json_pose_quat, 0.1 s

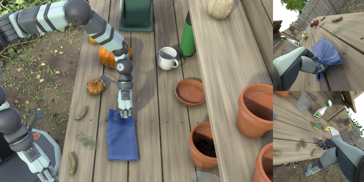R 581 3 1072, 0 0 -100, 100 0 0, 81, tips 13 -10 103, 18 89 104, 3 90 105, -11 90 102. L 521 381 920, 9 -7 -99, -77 63 -12, 0, tips 12 -28 105, 14 -44 106, 5 -36 63, -9 -34 56. Camera 1013 -95 1909, -43 47 -77, 71 71 5
{"right": {"position": [0.581, 0.003, 1.072], "rotation": [0.000, -0.707, -0.707, 0.002], "gripper": 0.081, "thumb": [0.013, -0.010, 0.103], "index": [0.018, 0.089, 0.104], "middle": [0.003, 0.090, 0.105], "ring": [-0.011, 0.090, 0.102]}, "left": {"position": [0.521, 0.381, 0.920], "rotation": [0.027, -0.428, 0.902, -0.053], "gripper": 0.000, "thumb": [0.012, -0.028, 0.105], "index": [0.014, -0.044, 0.106], "middle": [0.005, -0.036, 0.063], "ring": [-0.009, -0.034, 0.056]}}

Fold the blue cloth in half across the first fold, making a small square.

{"right": {"position": [0.580, 0.002, 1.072], "rotation": [0.000, -0.707, -0.707, 0.001]}, "left": {"position": [0.532, 0.369, 0.948], "rotation": [0.020, -0.428, 0.903, -0.036], "thumb": [0.014, -0.044, 0.100], "index": [0.017, -0.029, 0.100], "middle": [0.005, -0.036, 0.060], "ring": [-0.009, -0.034, 0.053]}}
